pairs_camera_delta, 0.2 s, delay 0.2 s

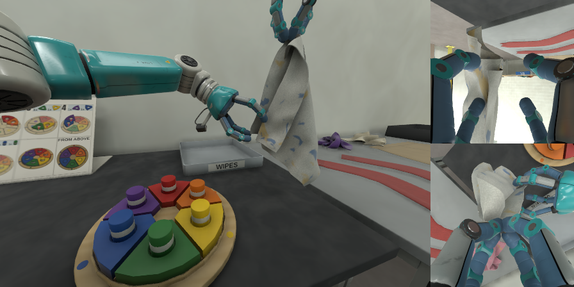R 137 -203 266, 0 96 27, -36 -25 90, 0, tips 0 -5 122, 7 0 122, 0 9 122, -12 0 123. L 94 -42 350, 79 61 -5, -21 35 91, 62, tips 0 38 123, 38 0 123, 0 -38 123, -38 0 123. Base. Camera 242, 0 -96 -27

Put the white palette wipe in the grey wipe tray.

R: position x=+0 y=+0 z=+0 grip=-1 thumb thumb_x=+0 thumb_y=+16 thumb_z=-11 index index_x=-23 index_y=+0 index_z=-17 middle middle_x=+0 middle_y=-22 middle_z=-15 ring ring_x=+24 ring_y=+0 ring_z=-16 | L: position x=+3 y=+1 z=-4 grip=-15 thumb thumb_x=+0 thumb_y=-8 thumb_z=+0 index index_x=-8 index_y=+0 index_z=+0 middle middle_x=+0 middle_y=+8 middle_z=+0 ring ring_x=+8 ring_y=+0 ring_z=+0 | base forward=+0 left=+0 turn_left=+0.0
